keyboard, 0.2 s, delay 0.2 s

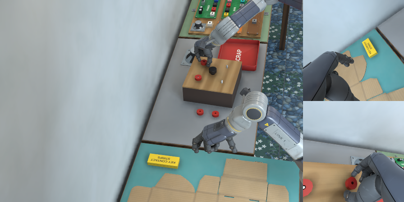R 97 1189 1517, -1 100 0, -64 0 77, 20, tips 15 22 125, 15 71 126, 6 43 74, -10 40 66, -22 39 59. L 92 1125 983, 0 100 0, 99 0 -17, 96, tips 15 12 123, 23 -106 124, 6 -106 125, -10 -40 66, -21 -39 60. Base. Camera 1288, -7 67 74, 100 10 0

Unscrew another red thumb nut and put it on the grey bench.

R> e3 x8 thumb 0 -1 0
